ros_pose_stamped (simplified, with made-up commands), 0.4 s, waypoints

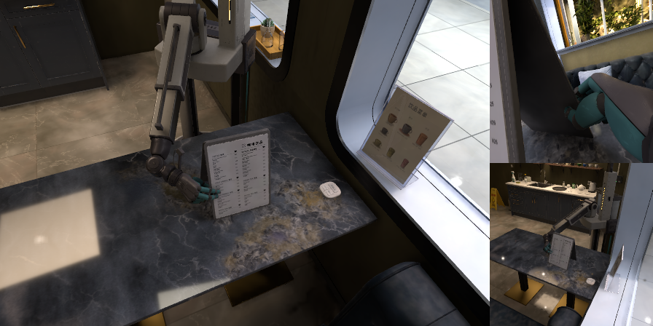R 605 390 121, -39 79 -47, 74 58 34, 0, tips 16 43 119, 24 58 122, 5 57 121, -8 28 65, -17 31 57. Camera 1211 704 1024, -64 -22 -74, -36 93 3
pose: {position: {x: 0.6046, y: 0.3904, z: 0.1214}, orientation: {x: -0.296, y: -0.805, z: -0.352, w: 0.374}}
gripper: {position: 0.0000}
thumb: {thumb_x: 0.0158, thumb_y: 0.0435, thumb_z: 0.1189}
index: {index_x: 0.0240, index_y: 0.0577, index_z: 0.1219}
middle: {middle_x: 0.0052, middle_y: 0.0575, middle_z: 0.1212}
ring: {ring_x: -0.0080, ring_y: 0.0280, ring_z: 0.0648}
little: {little_x: -0.0169, little_y: 0.0306, little_z: 0.0566}

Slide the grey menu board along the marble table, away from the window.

pose: {position: {x: 0.7220, y: 0.3591, z: 0.1222}, orientation: {x: -0.304, y: -0.803, z: -0.354, w: 0.371}}
gripper: {position: 0.0007}
thumb: {thumb_x: 0.0199, thumb_y: 0.0678, thumb_z: 0.1043}
index: {index_x: 0.0211, index_y: 0.0441, index_z: 0.1171}
middle: {middle_x: 0.0050, middle_y: 0.0451, middle_z: 0.1149}
ring: {ring_x: -0.0081, ring_y: 0.0282, ring_z: 0.0631}
little: {little_x: -0.0164, little_y: 0.0306, little_z: 0.0574}
